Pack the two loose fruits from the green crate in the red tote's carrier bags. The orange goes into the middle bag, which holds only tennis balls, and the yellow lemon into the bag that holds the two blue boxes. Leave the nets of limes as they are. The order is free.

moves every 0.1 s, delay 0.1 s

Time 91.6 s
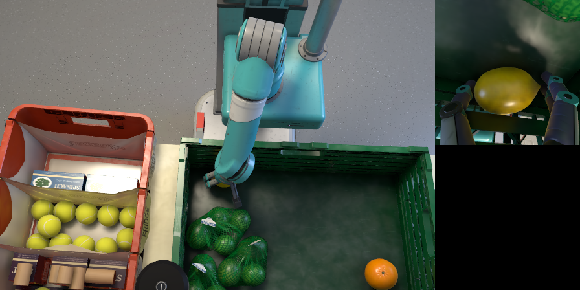C568 R507774337495598517404500471090t500448623i510552624m490552624e521669369

Rt500503499i500497499m500497499
Rt500503499
Rt500503499i500496499m500496499
Rt500503500i500495500m500495500
Rt500502500i500495500m500494500
Rt500502500i500494500m500494500
Rt500503500i500495500m500494500
Rt500498500i500495500m500494500
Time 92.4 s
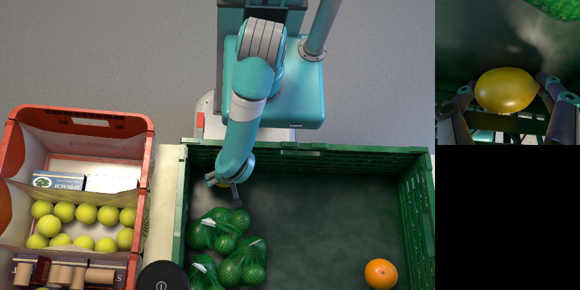C568 R508774337495598517404500471077t500452622i510544623m490543623e521669369

Ri500494500m500494500
Rm500500501
Ri500495500m500501500
Rt500509500i500497500m500495500
Rt500517500i500492500m500489499
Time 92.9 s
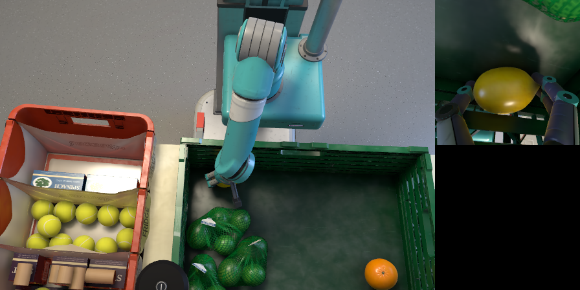C568 R507774337495598517404500471076t500450622i510539623m490541623e521669369

Rt500524499i500486499m500484499
Ri500484499m500484499
Rt500521498i500482498m500481498
Rt500517498i500483498m500483498
Rt500517498
